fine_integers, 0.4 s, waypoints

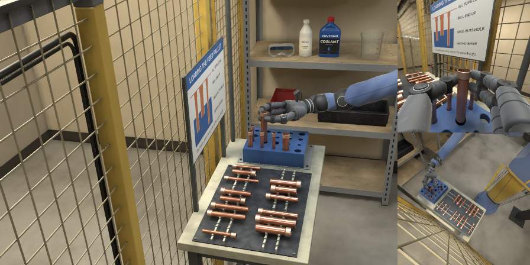R 885 -473 174, 57 82 -1, 82 -57 1, 19, tips 0 -22 176, 15 22 178, -15 19 178. Base. Camera 140 1022 976, 52 -72 -46, -83 -55 -7
88476,-47329,17387,-16521,-8692,-16376,1946,0,-2158,17591,1517,2163,17765,-1517,1912,17808,0,0,0

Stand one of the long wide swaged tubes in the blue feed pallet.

88488,-47271,15530,-16501,-8703,-16415,449,0,20,16696,1517,470,17146,-1517,26,17093,2,-1,1
